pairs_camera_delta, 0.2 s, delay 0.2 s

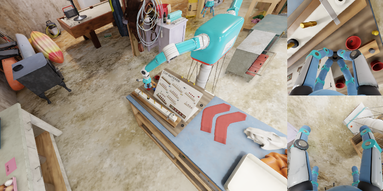R 730 -936 1371, 13 62 78, -74 58 -34, 126, tips 0 -73 123, 72 0 123, 0 72 123, -72 0 123. L 44 -94 1216, 14 61 78, -77 -43 47, 19, tips 0 16 123, 15 0 123, 0 -16 123, -16 0 123. Base. Camera 1849, -14 -61 -78

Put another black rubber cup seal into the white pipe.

R: position x=+0 y=+0 z=+0 thumb thumb_x=+0 thumb_y=+0 thumb_z=+0 index index_x=+0 index_y=+0 index_z=+0 middle middle_x=+0 middle_y=+0 middle_z=+0 ring ring_x=+0 ring_y=+0 ring_z=+0 | L: position x=-49 y=+6 z=-57 rotation rx=-4.3 ry=-18.6 rz=-24.2 grip=-15 thumb thumb_x=+0 thumb_y=-6 thumb_z=-3 index index_x=-8 index_y=+0 index_z=-3 middle middle_x=+0 middle_y=+7 middle_z=-3 ring ring_x=+8 ring_y=+0 ring_z=-3 | base forward=+0 left=+0 turn_left=+0.0
